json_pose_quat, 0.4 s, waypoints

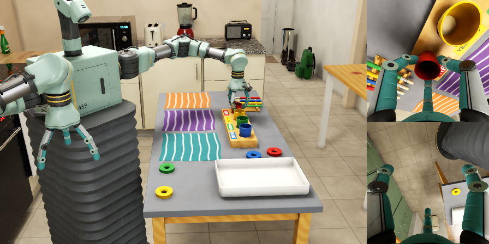R 342 -248 252, 0 0 -100, 0 100 0, 142, tips 0 -82 147, 71 41 147, -71 41 147. L 242 716 66, 0 0 -100, 23 -97 0, 44, tips 0 29 146, 25 -15 146, -27 -15 146. Base. Camera 1195 -689 739, -62 67 -41, 74 67 -3
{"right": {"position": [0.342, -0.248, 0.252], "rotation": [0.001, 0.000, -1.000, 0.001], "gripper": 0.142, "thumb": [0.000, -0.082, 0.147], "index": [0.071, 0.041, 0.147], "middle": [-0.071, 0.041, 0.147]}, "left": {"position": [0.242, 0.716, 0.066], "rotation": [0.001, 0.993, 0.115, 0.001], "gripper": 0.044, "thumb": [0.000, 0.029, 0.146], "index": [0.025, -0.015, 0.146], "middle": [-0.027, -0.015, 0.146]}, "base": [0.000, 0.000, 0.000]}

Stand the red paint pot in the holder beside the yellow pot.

{"right": {"rotation": [0.001, 0.000, -1.000, 0.000]}, "left": {"rotation": [-0.003, 0.993, 0.114, -0.001], "gripper": 0.052, "thumb": [0.000, 0.034, 0.146], "index": [0.030, -0.018, 0.146], "middle": [-0.030, -0.017, 0.146]}, "base": [0.000, 0.000, 0.001]}
